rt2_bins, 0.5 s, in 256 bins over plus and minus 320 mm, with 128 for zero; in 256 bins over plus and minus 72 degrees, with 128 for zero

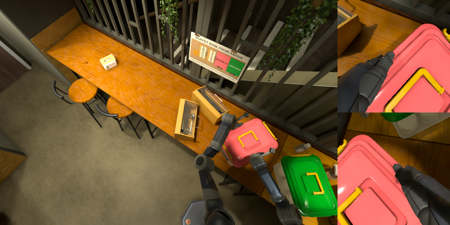R 591 188 218, 57 56 -60, 3 -75 -66, 31, tips 56 104 74, 27 146 94, 4 153 101, -18 144 97, -40 123 85. L 640 276 219, -20 -78 -60, -66 -35 67, 30, tips 55 -104 74, 26 -143 97, 4 -154 102, -18 -145 97, -40 -121 88. Base. Camera 84 434 1391, 32 27 -91, 58 -81 -4

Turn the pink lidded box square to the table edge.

0 130 131 128 128 128 128 179 128 128 128 128 128 128 128 128 128 128 128 128 128 129 127 126 125 128 128 128 128 181 128 128 128 128 129 129 128 128 128 128 128 128 128 128 128 128 128 128
